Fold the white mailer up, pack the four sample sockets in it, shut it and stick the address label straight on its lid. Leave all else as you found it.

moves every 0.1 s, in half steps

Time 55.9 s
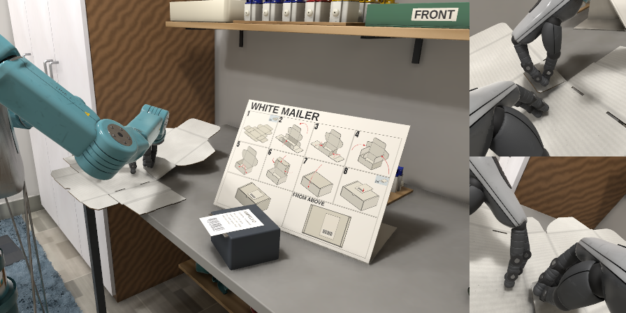C520 R431611530482598513496487599000t511548622i522546622m503554628e435567429 L407616525511594467415492448096t515508624i521398625m503395627e312579554

R483450465502496491500m500497498 L508474506499514504500m499496499
R469464459504492485500t502493502i501503501 L512470510506526499500m501502499
R458488460508488475500 L517480514510532498500m501505499
R452510460509486471500 L518492515510536498500
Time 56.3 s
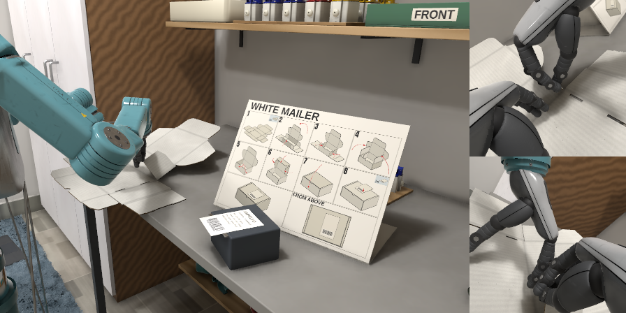C520 R424605522495599516488483598000t511547622i522546622m503554628e437566420 L410612527506595470407494464096t515508624i521398625m504396626e315575559

R449520461508484468500 L520496517511536496500
R448522459510484466500i501503501 L517496517512536495500
R448520459510484466500t501494501 L518496515511536496500
R449520458510484466500 L517496517511536496500
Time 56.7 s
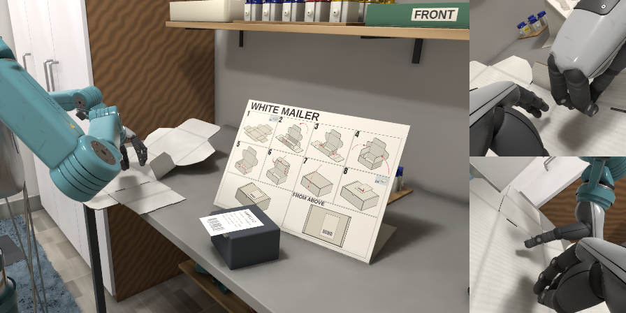C520 R415609513516596524473481594000t511543623i523549623m503553627e432570411 L413611531501597477401499490095t515508624i521398625m504397626e319570564

R451522459510482466500 L518496515511536496500
R449522458510484466500 L517496517512536495500
R449522461510484466500t502510497i499494498m501496498 L518496515512536495500
R451522459510484466500t504525488i497484493m501490495 L518496515512536495500
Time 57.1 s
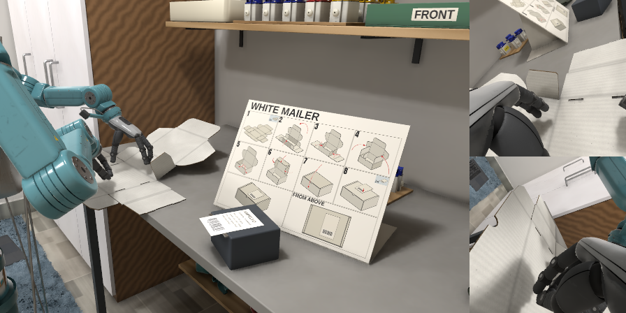C520 R405613505535587534457483589000t512544623i523547622m503551626e424573401 L417610534500599486401502516095t515508624i521398625m504397626e324565568

R451522459510484466500t506535479i496478488m501486492 L517496514511536496500
R451522459510484466500t505526486i499484491m501489494 L516496516511536496500
R451522459510484466500t504516492i502491495m499492496 L517496517511536496500
R457520464509486471500t503508496i503496498m498494497 L518496515512536495500
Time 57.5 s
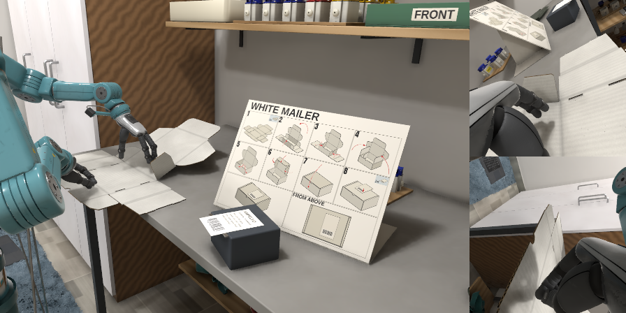C520 R395617497550574544444489582000t508547621i518544622m501552626e414575391 L420609538500600494409503542095t515508624i521398625m504397626e329560570

R474512478505490481500t504501500i505501501m502497499 L517496514512538495500
Rt503494502i505506502m502500500 L517496514512538495500
R502500501500500500500m501500500 L517498517513536497500
Ri501504502 L514498514511532496500
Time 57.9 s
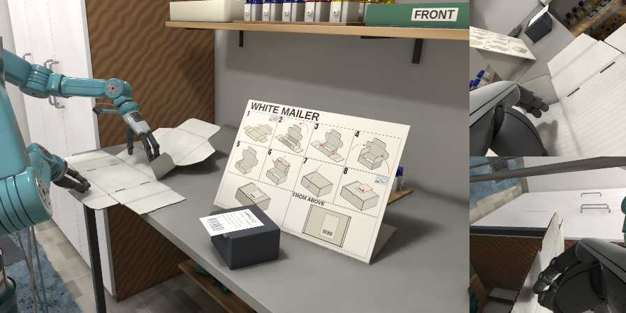C520 R393618495553571547441491580000t511543622i524549623m503552627e411575388 L424609542503600502423501564095t515508624i521398625m504397626e335556570

R500500500t500497501 L509498508507518498500
Rt501509497i499494498m501496498
Rt504525488i497484492m501490494 L500500500500500500500
Rt506534479i496478487m501486491
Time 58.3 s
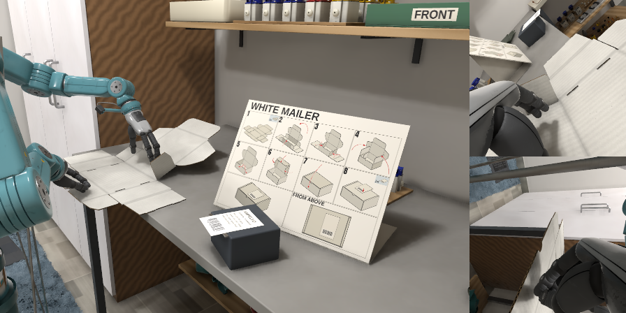C520 R393618495553571547441490580000t509547621i518546622m503552626e411575388 L425608542504600504427500568095t515508624i521398625m504397626e337555569

Rt505524486i500483491m501489494
Rt505516492i503490495m499491495
Rt504507497i504496499m497493497
R500498500t504500500i505503502m503496499
